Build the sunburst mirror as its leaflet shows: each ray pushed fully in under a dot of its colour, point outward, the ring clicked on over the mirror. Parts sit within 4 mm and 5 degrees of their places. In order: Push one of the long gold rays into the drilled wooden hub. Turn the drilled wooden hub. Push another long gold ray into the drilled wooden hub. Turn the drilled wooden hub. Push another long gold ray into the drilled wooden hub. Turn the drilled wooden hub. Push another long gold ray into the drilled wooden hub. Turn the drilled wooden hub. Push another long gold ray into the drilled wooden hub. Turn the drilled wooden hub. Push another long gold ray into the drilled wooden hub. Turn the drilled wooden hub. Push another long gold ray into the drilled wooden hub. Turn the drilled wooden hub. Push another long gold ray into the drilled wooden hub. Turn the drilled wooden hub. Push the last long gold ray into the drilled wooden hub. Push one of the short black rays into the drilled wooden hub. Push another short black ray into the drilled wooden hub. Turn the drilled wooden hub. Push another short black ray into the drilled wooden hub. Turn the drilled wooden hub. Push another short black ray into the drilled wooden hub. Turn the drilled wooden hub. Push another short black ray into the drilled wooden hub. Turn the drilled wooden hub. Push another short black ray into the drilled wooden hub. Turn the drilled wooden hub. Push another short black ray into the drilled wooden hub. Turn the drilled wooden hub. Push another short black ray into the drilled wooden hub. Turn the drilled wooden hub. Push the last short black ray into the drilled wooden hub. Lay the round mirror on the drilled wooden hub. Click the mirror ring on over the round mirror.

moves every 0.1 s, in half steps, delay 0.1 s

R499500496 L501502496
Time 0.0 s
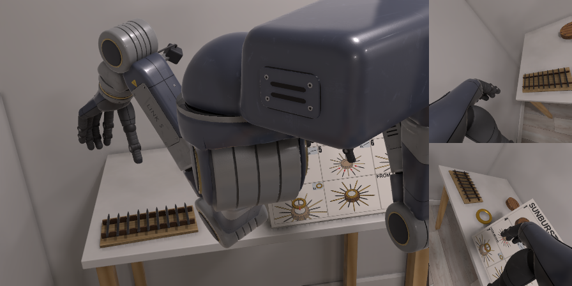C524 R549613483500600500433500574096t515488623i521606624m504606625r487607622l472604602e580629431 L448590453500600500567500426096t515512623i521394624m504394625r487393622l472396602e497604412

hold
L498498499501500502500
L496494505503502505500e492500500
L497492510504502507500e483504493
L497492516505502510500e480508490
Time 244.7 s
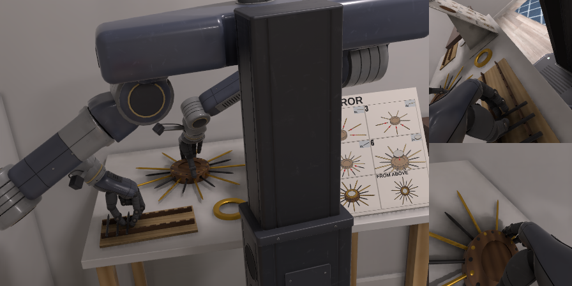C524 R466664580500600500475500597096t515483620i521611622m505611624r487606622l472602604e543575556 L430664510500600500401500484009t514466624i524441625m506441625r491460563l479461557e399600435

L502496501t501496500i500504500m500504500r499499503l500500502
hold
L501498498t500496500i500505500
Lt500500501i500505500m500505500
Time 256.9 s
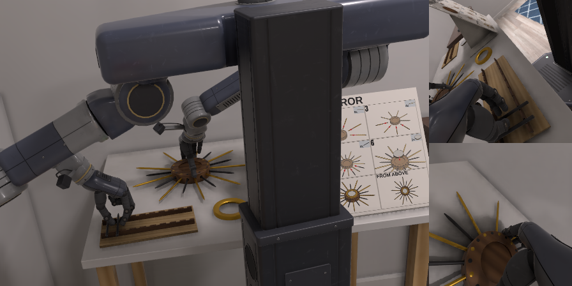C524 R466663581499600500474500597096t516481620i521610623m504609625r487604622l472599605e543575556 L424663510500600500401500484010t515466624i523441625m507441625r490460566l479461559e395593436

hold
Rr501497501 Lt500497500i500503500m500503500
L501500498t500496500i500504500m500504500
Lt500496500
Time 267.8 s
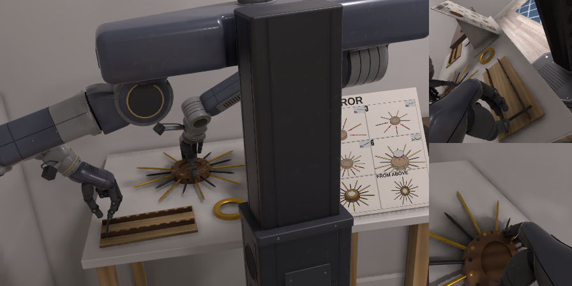C524 R466663580500600500475500597096t516483621i521611622m504611624r487605621l472600604e544576556 L417658509500600500401500484010t514466625i524441625m507441626r490460566l479461560e391582437

L502528501
L501518498
L503510499
L503506499
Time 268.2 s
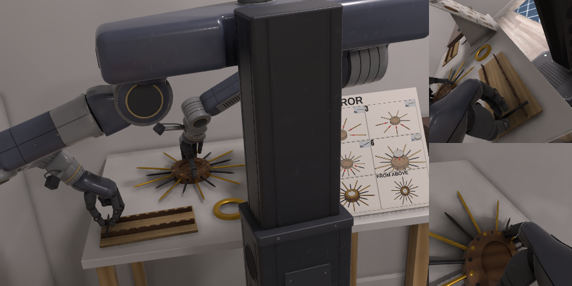C524 R466663580500600500475500597096t516483621i521611622m504611624r487605621l472600604e544576556 L417663510500600500401500485010t514466625i524441625m507441626r490460566l479461560e392585438

hold
Rt498514503r500495502
Lt501496500i500501501m500503500
Lt501494500i500504501m500506500
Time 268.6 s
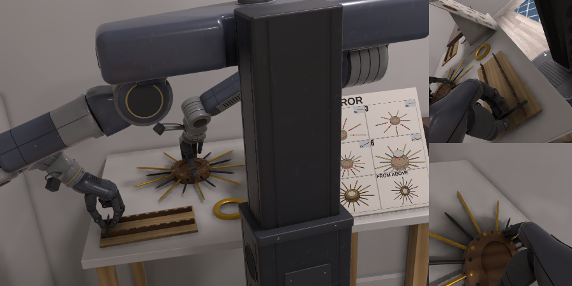C524 R466663580500600500475500597096t515483620i521611622m504611624r487605621l472600604e544576556 L417664510500600500401500485009t515465625i524441625m507441626r490460566l479461560e392586438

Rt497515503i500488504r501496501 Lt500494499
Lt500494499i500507499m500506499
Lt500495499i499503499m499502499
Lt501490497i499504498m499504497r500500498l500500499
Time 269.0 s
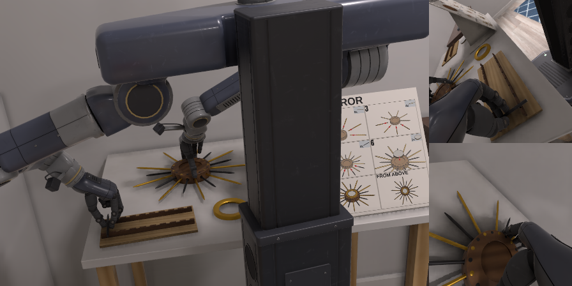C524 R466663580500600500475500597096t515483620i521611622m504611624r487605622l472600604e544576556 L417664510500600500401500485003t515463625i525445626m507445626r490460566l479461560e392586438

Lt502485495i498505498m499506497r500500497l500500497
Lt502484494i498506497m500507496l501500497
Lr500500497
Lt501486495i499507497r500500497l501499497
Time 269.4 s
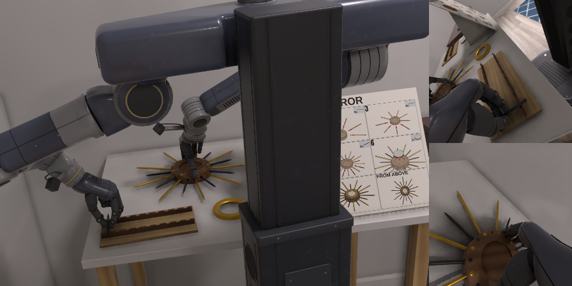C524 R466663580500600500475500597096t515483620i521611622m504611624r487605622l472600604e544576556 L417664510500600500401500485001t515461625i523444625m507445626r490460563l479461557e392586438

hold
Lr500500497
Lr500500497l500500498
hold
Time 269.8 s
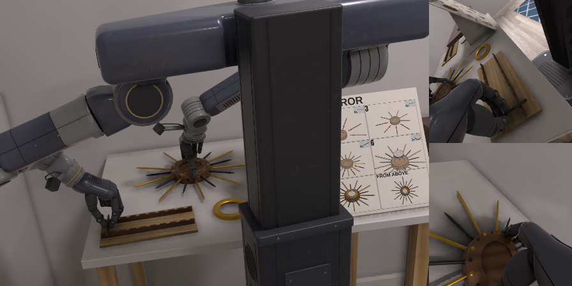C524 R466663580500600500475500597096t515483620i521611622m504611624r487605622l472600604e544576556 L417664510500600500401500485001t515461625i524444625m507445625r490460559l479460554e392586438

R503504499500496500500 L501492498i498507498r500499497l500500498e496488503
R503504499500490500500 L503484499e496486503
R503504499500482500500 L505470512499496502500e494486506
R503504499500478500500 L505456528499490502500r499499499l500499499e491482511
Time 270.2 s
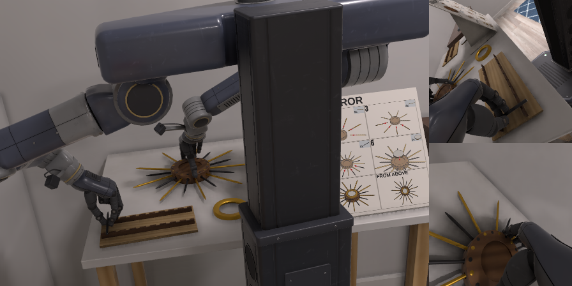C524 R466663580500600500467500594096t516483620i521611622m504611624r487605622l472600604e545575556 L417659512499600500402499482001t515461625i524444626m507445625r491459557l479460552e391583439

R503504499500474500500 L507460541499482502500e490482517
R503504499500470500500 L509476549500472504500
R502502497500468500500 L512488552499466506500r500498499l500499499
R504502497500468500500e520490505 L511494554499464506500
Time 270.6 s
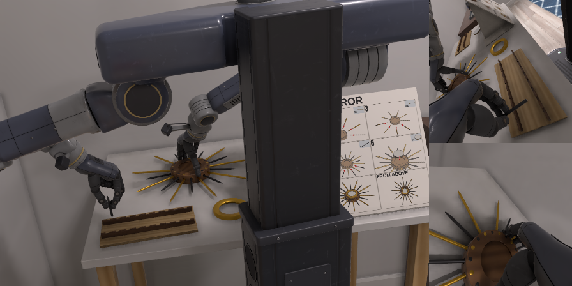C524 R466663580500600500448500586096t516483621i521611622m504611624r487605622l472600604e549574557 L419655522496600498408496462001t515461625i524444626m507445625r490458556l478459551e389580443

R503504499499468502500 L508498555499464506500
R503502499499468502500 L508500555496464507500
R503502499500468500500t495515503i500489504m501492502r501495501 L508502555496466507500e490484547
R503504499500468500500 L509502553497466505500e491478550
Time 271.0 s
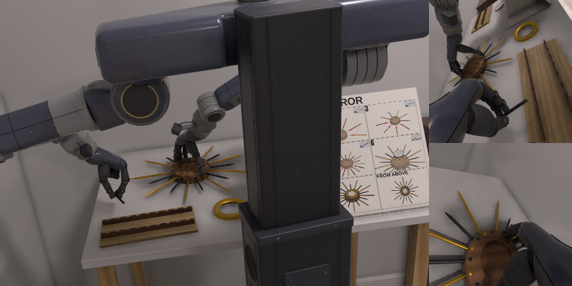C524 R466663581500600500430500572096t516483621i521611622m504611624r487605622l472600604e552572558 L420655535492599493421490439001t515461625i524444626m507445625r490457556l478458551e387578452

R503502499500472500500 L509500553497464505500e493482549
R504502497500476500500 L509500553497464505500e496484553
R504504497500480500500 L510500556497464505500e497480558
R504504497500484500500 L510502556495464504500e501480564
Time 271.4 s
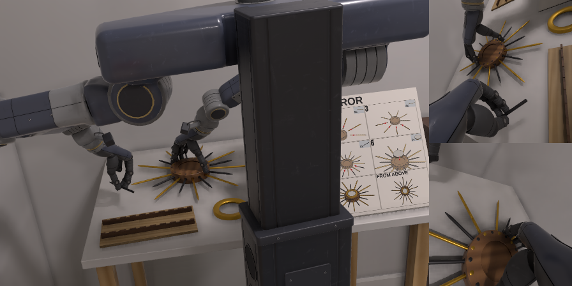C524 R466663581500600500420500560096t515483621i521612622m504611624r487605621l472600604e553570558 L422655547491599488441485421001t515461625i524444626m507445625r490457556l478458551e386574463

R504504497500490500500 L508502555495466504500e504478566
R504504497500494500500 L509500553495466504500
L508500555495464504500
L511502554496464503500
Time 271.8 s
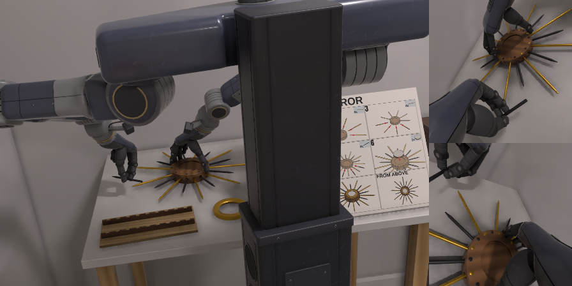C524 R466663581500600500418500557096t515483621i521612622m504611624r487605621l472600604e554570558 L423656559493598482464480409001t515461625i524444626m507445625r490457556l478458551e388569478

L511502554495464502500
L511502554495464502500e524492568
L516506553495464502500e529494571
L520510550495466502500
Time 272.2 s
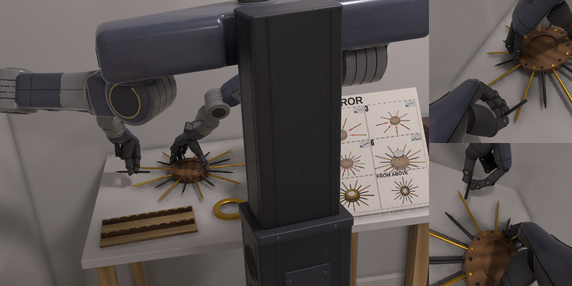C524 R466663581500600500418500557096t515483621i521612622m504611624r487605621l472600604e553570558 L426657569497597476487476404001t515461625i524444626m507445625r490457556l478458551e393568492

L527516542495466502500
L532522536495468502500
L534524526497478501500
L531522515
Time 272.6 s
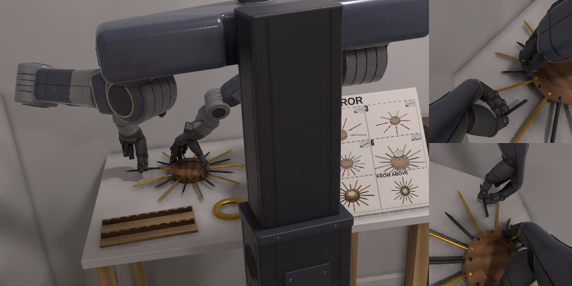C524 R466663581500600500418500557096t515483621i521612622m504611624r487605621l472600604e553570558 L433662578503596472509472404001t515461625i524444626m507445625r490457556l478458551e399571503

L520514505
L509504500
hold
hold
L502500497504502500500
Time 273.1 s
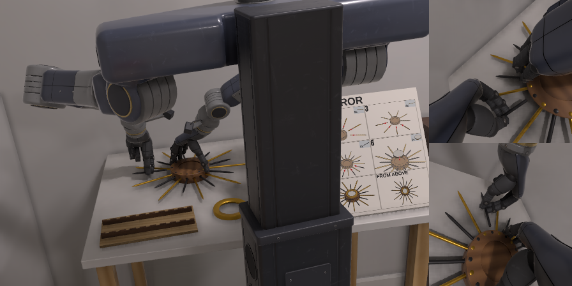C524 R466663581500600500418500557096t515483621i521612622m504611624r487605621l472600604e553570558 L434664578503596473509473404001t515461625i524444626m507445625r490457556l478458551e401572505

Rt494515502i500490504m501492501r501494502 L503504495515502502500e493498492
L504508493524502502500
L506506494527504501500
L507506495525504500500
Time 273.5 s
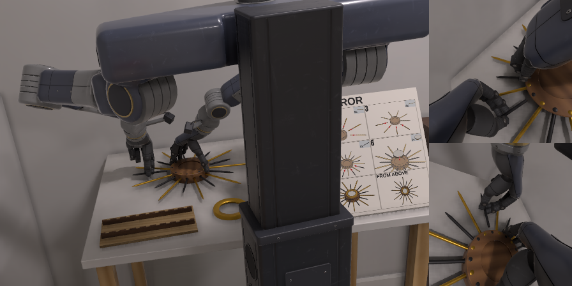C524 R466663581500600500418500557096t515484621i521612622m505612624r487606622l472600604e554570558 L435665578501599487507487401001t515461625i524444626m507445625r490457556l478458551e398573501

L509504496522504501500
L510502499518504501500
Rt496513502r501494502 L512500500e500516496
L513500498e503504504
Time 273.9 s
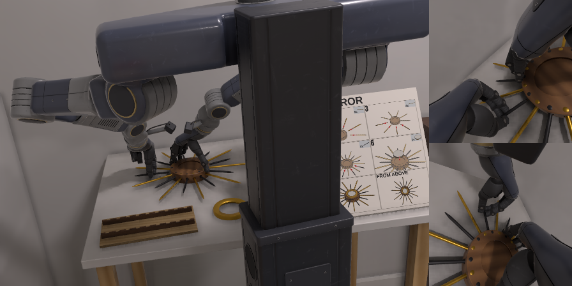C524 R466663581500600500418500557096t514484621i521612622m505612624r487606622l472600604e554570558 L437666578501600500505500400001t515461625i524444626m507445625r490457556l478458551e396578496

L513498501e503500506
L513498501e505504507
L512500500e505504507
L512500500e505504507
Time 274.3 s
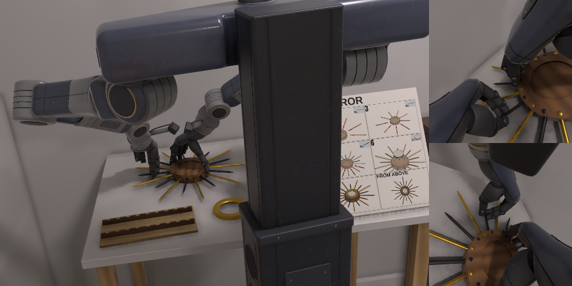C524 R466663581500600500418500557096t514484621i521612622m505612624r487606622l472600604e554570558 L439666578501600500504500400001t515461625i524444626m507445625r490457556l478458551e396578497

L513498501e505504507
L514498499502500501500e505504507
L514500499
L514500499
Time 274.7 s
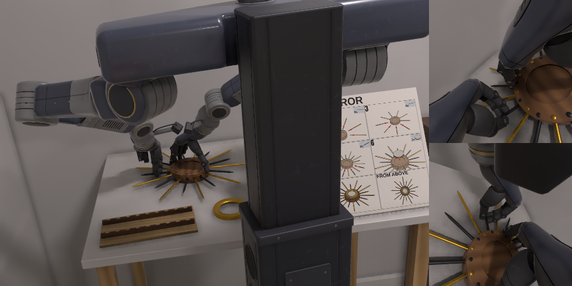C524 R466663581500600500418500557096t514484621i521612622m505612624r487606622l472600604e554570558 L442666579500600500505500400001t515461625i524444626m507445625r490457556l478458551e397579498

Rt497514502m500491501r501495501 L512498500
L512498500
L512500500
hold
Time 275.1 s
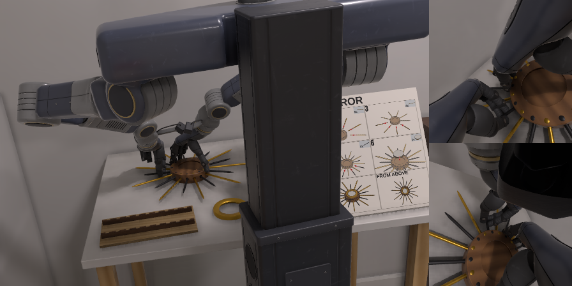C524 R466663581500600500418500557096t515484621i521612622m504612623r487606622l472600604e554570558 L444666579500600500505500400001t515461625i524444626m507445625r490457556l478458551e398580499

hold
Rt497512503m500492502 L503498499t502487495i499506498m499507497
R504502497t499506501i500495502m500496501r500498501 Lt501494498i499503499m499503499
R504500497t500501500i500501500m500501500r500501500 Lt500501500i500499500m500499500
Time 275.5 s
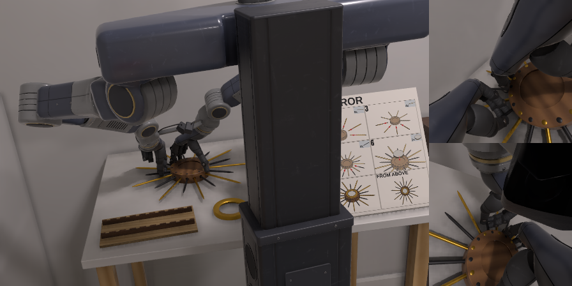C524 R466663581500600500418500557096t515483620i521612622m504611624r487606622l472600604e554570558 L444666579500600500505500400001t515461625i524444626m507445626r490457556l478458551e398580499

R504494497t500499499i500502499m500502499r500502499l500502499 L503490499t500501500i500498500m500498500
R504488497t500498499i500504498m500503498r500503498l500503498e493488501 L504484497t500502500i500497500m501497500
Rt497497498i500504497m500504497r500504497l500505497 Lt500503500i500496500m500496500
Rt500493496i500511492m500508494r500511493l500511492 Lt500504500i500497500m500497500r500501502l500501502
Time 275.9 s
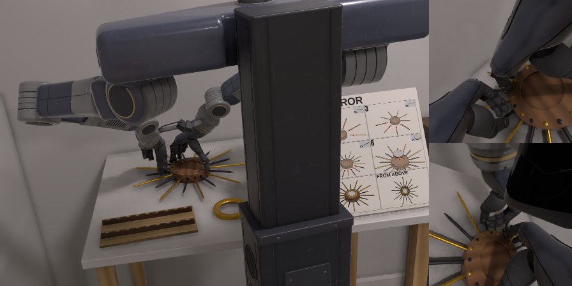C524 R466662581500600500418500557096t515481619i521614621m504615622r487609620l472603602e553568558 L445664579500600500505500400007t515463625i524441626m507442626r490457556l478458551e398579499

Rt500493496i500511492r500512493l500511492 Li500499500r500501504l500501503
Ri500510493m500504496r500509494l500510492 L500498500t500501500r500503505l501502506
R502498497t501498498i500505495l500505496 Lr500501506l500500504
R502498497i500503497l500503498 Ll500500502
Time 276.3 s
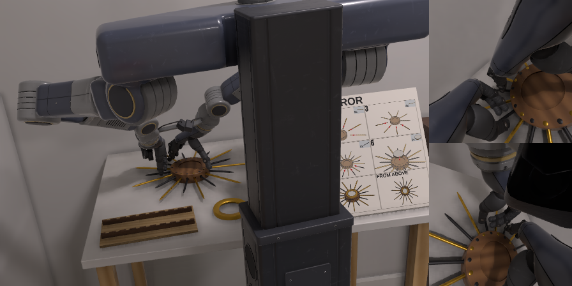C524 R466662581500600500418500557096t515474615i521623616m504621616r487620613l472616593e553568558 L444664579500600500505500400011t515466625i524440626m507440626r490460562l478460556e398579499

Lr500500504l500500502
Ri500497500l500501499
R503494499e500498500 L502494497r500500502e503492504
R503482499e500486500 L502482497l500500502e503480504
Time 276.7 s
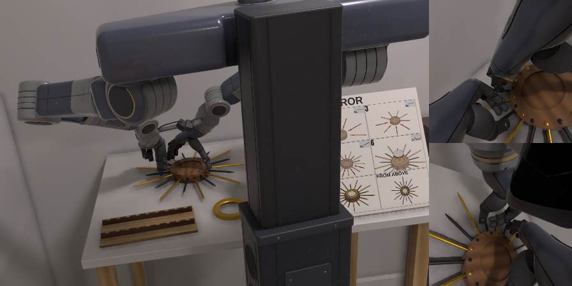C524 R466661581500600500417500556096t515474615i521620615m504621616r487620613l472616594e554567558 L444664579500600500505500400011t515466625i524440626m507440626r490460565l478460558e398578499

R502466497e498468499 L503464499r500500501e503466504
R502454497e498456499 L503452499e503456504
R502448497e500452500 L502448497l501501501e503452504
R502452497e500456500 L502452497e503454504
